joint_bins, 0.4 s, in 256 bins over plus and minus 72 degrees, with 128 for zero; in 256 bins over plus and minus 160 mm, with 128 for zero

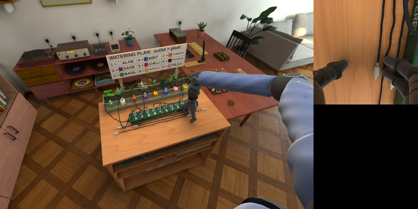R joints 70 43 -96 80 -69 -13 117, 798 -367 33, 0 -4 -100, 99 15 -1, 76, tips 0 -50 176, 15 48 178, -15 49 178. Torso joints 904. Base. Camera 138 -19 920, 68 -10 -73, -14 -99 0

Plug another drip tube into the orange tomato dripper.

127 127 128 126 129 128 127 79 128 140 114 128 116 114 128 115 114 128 128 128 128
